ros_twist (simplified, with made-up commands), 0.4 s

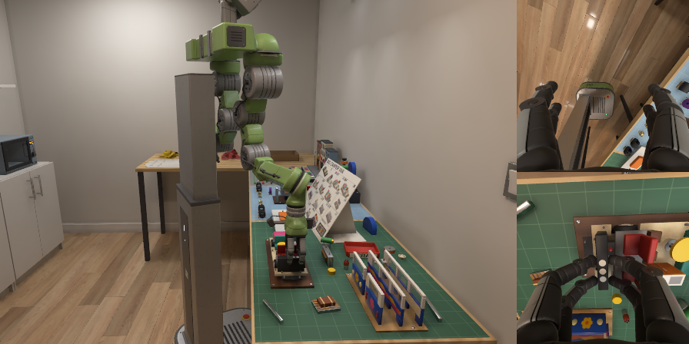R 83 -441 877, 0 -1 -100, 39 92 -1, 16, tips 18 -16 145, 18 16 145, -18 16 146, -18 -16 146. L 67 549 1005, 0 -1 -100, 100 1 0, 126, tips 18 74 147, 18 -74 147, -18 -74 147, -18 74 147. Base. Camera -437 -1310 1407, 40 89 -24, 91 -41 0

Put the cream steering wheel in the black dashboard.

right_twist: {linear: {x: 0.002, y: 0.001, z: 0.046}, angular: {x: 0.00, y: 0.00, z: 0.00}}
right_gripper: {position: 0.021}
right_thumb: {thumb_x: 0.000, thumb_y: -0.005, thumb_z: 0.005}
right_index: {index_x: 0.000, index_y: 0.009, index_z: 0.002}
right_middle: {middle_x: 0.000, middle_y: 0.005, middle_z: 0.003}
right_ring: {ring_x: 0.000, ring_y: -0.007, ring_z: 0.003}
left_twist: {linear: {x: 0.000, y: 0.000, z: 0.000}, angular: {x: 0.00, y: 0.00, z: 0.00}}
left_gripper: {position: 0.126}
left_thumb: {thumb_x: 0.000, thumb_y: 0.000, thumb_z: 0.000}
left_index: {index_x: 0.000, index_y: 0.000, index_z: 0.000}
left_middle: {middle_x: 0.000, middle_y: 0.000, middle_z: 0.000}
left_ring: {ring_x: 0.000, ring_y: 0.000, ring_z: 0.000}
cmd_vel: {linear: {x: 0.000, y: 0.000}, angular: {z: 0.000}}
